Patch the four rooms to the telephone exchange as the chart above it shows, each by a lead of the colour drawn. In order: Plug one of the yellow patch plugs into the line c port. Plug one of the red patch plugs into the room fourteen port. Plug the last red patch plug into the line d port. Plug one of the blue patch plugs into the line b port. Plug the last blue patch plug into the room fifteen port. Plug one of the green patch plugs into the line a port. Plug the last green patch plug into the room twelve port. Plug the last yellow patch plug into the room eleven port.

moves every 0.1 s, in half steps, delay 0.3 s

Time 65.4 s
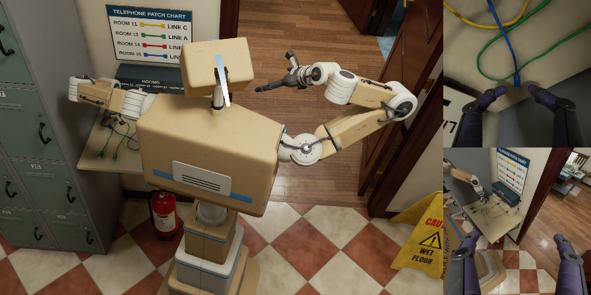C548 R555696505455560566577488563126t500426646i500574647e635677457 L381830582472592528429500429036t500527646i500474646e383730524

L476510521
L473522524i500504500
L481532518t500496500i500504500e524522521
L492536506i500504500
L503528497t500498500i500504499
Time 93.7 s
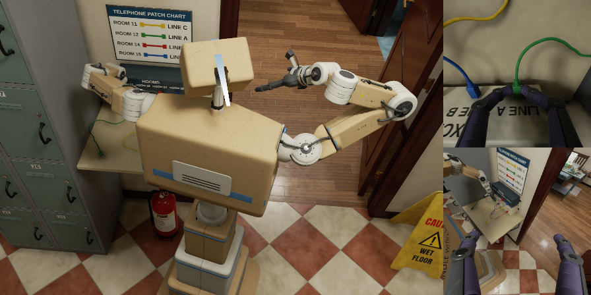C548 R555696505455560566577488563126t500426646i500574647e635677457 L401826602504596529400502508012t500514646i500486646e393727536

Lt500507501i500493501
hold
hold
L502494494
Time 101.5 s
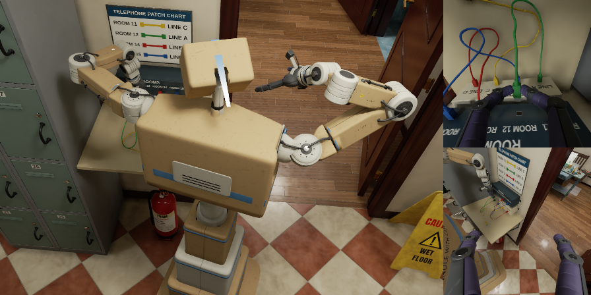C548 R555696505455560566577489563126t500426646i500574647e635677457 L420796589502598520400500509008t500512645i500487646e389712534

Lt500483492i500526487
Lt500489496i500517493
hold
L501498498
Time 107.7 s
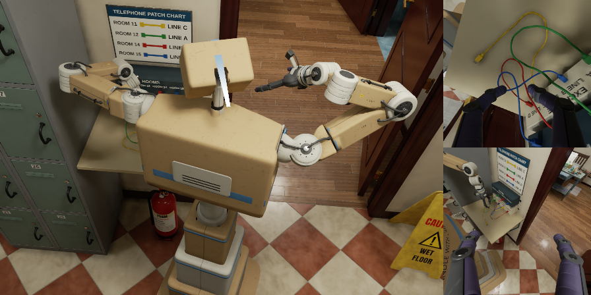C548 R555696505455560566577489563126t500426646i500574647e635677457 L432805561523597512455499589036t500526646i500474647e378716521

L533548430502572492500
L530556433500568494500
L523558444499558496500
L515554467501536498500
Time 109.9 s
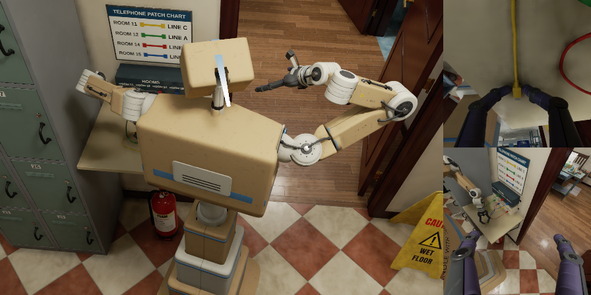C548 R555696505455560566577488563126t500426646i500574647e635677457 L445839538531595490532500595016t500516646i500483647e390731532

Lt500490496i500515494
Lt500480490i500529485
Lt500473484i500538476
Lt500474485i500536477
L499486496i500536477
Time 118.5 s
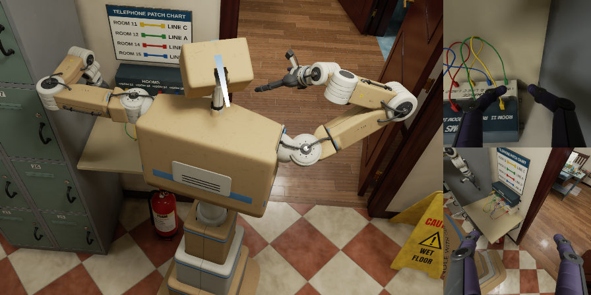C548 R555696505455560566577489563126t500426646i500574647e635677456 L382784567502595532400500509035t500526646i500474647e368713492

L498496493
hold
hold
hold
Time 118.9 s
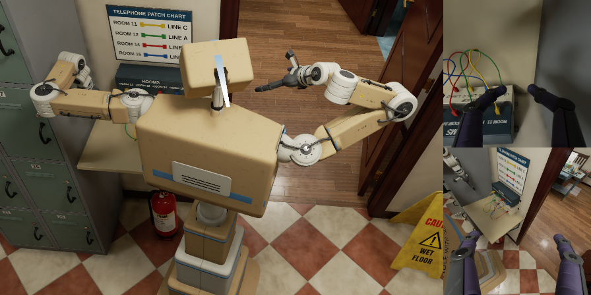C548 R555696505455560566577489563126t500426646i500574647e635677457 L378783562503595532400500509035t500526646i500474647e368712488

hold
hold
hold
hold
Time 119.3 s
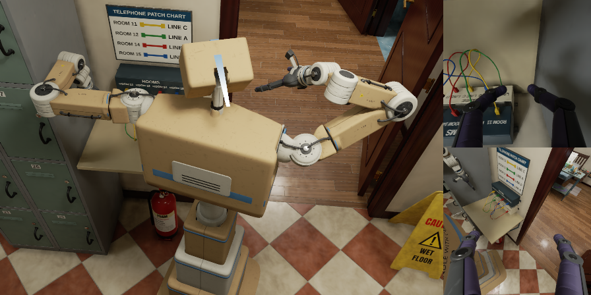C548 R555696505455560566577488563126t500426646i500574647e635677456 L377783562503595531400500509035t500526646i500474647e368712488

hold
hold
hold
hold
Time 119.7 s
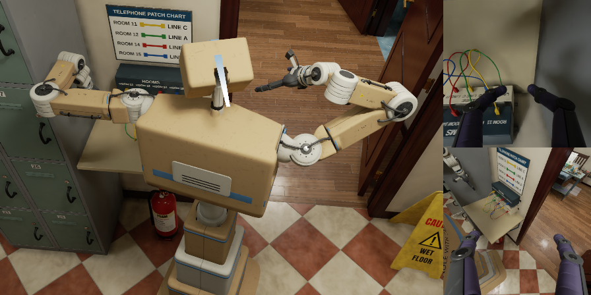C548 R555696505455560566577488563126t500426646i500574647e635677457 L377783562503595531400500509035t500526646i500474647e368712488

hold
hold
hold
hold
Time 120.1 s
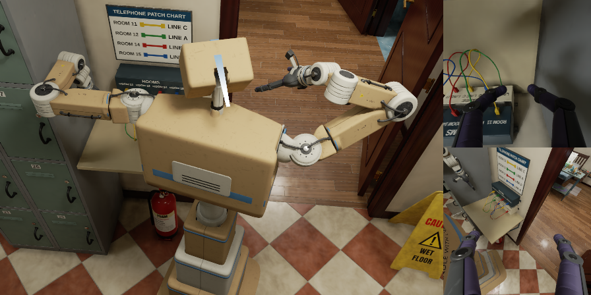C548 R555696505455560566577488563126t500426646i500574647e635677457 L377783562503595531400500509035t500526646i500474647e368712488

done
